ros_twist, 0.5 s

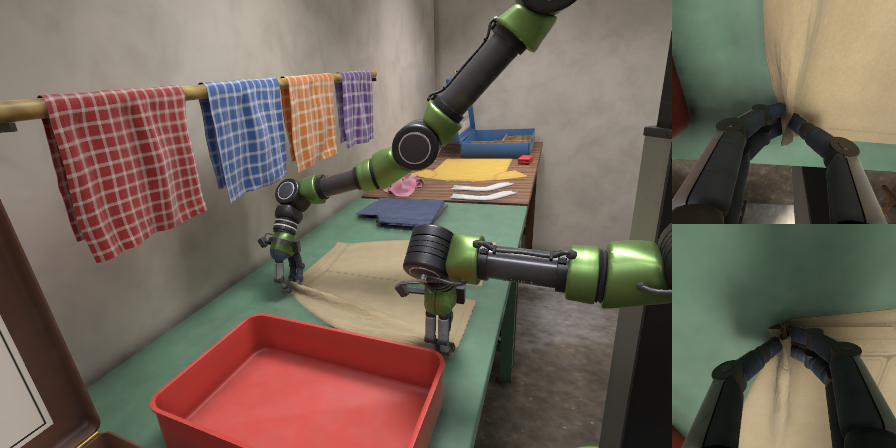R 625 -431 19, 0 -1 -100, -59 -80 1, 5, tips 0 -10 146, 12 13 147, -12 12 147. L 350 -84 19, 0 0 -100, -59 -80 0, 0, tips 0 11 146, 12 -7 147, -12 -4 147. Base. Camera 608 556 521, -11 -94 -33, -98 15 -10

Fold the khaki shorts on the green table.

right_twist: {linear: {x: 0.000, y: 0.000, z: 0.033}, angular: {x: 0.00, y: 0.00, z: 0.00}}
right_gripper: {position: 0.000}
right_thumb: {thumb_x: 0.000, thumb_y: 0.057, thumb_z: -0.039}
right_index: {index_x: 0.000, index_y: -0.048, index_z: -0.023}
right_middle: {middle_x: 0.000, middle_y: -0.043, middle_z: -0.024}
left_twist: {linear: {x: 0.000, y: -0.001, z: 0.034}, angular: {x: 0.00, y: 0.00, z: 0.00}}
left_gripper: {position: 0.000}
left_thumb: {thumb_x: 0.000, thumb_y: -0.025, thumb_z: -0.020}
left_index: {index_x: 0.000, index_y: 0.021, index_z: -0.016}
left_middle: {middle_x: 0.000, middle_y: 0.021, middle_z: -0.016}
cmd_vel: {linear: {x: 0.000, y: 0.000}, angular: {z: 0.000}}
